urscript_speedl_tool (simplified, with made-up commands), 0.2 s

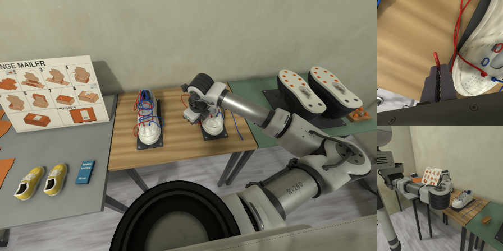R 31 530 419, -2 98 22, 66 -15 73, 4. Base. Head -9 54. Camera 624, 0 80 59, 100 0 0

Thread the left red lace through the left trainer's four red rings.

speedl(in_tool([-0.020, 0.035, -0.031, -0.08, 0.16, 2.03]), a=5)
rq_move(254)
set_base([0.000, 0.000, 0.00])
set_head([0.00, 0.00])
